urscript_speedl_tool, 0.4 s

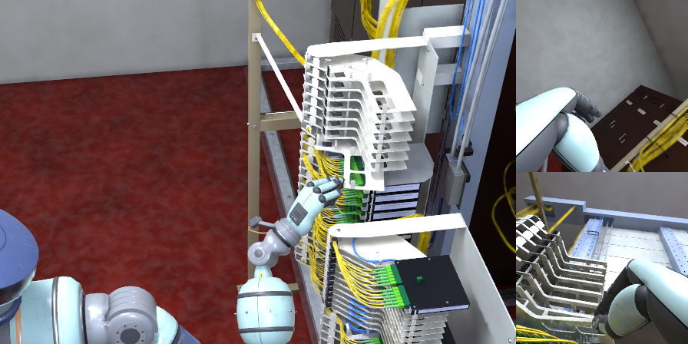R 184 1216 1378, 80 3 59, 13 -98 -13, 0, tips 15 41 124, 17 53 125, 6 44 68, -10 41 60. L -632 1139 1426, 93 -5 36, 36 20 -91, 96, tips 15 12 123, 21 -106 124, 4 -106 125, -13 -107 122. Camera 2306, 1 65 76, 100 -1 0

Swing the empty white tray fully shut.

speedl(in_tool([-0.031, 0.007, 0.092, 0.00, 0.00, 0.00]), a=5) # right
rq_move(255) # right
set_thumb([0.000, 0.000, 0.000]) # right
set_index([0.000, 0.000, 0.000]) # right
set_middle([0.000, 0.000, 0.000]) # right
set_ring([0.000, 0.000, 0.000]) # right
speedl(in_tool([0.000, 0.000, 0.000, 0.00, 0.00, 0.00]), a=5) # left
rq_move(0) # left
set_thumb([0.000, 0.000, 0.000]) # left
set_index([0.000, 0.000, 0.000]) # left
set_middle([0.000, 0.000, 0.000]) # left
set_ring([0.000, 0.000, 0.000]) # left
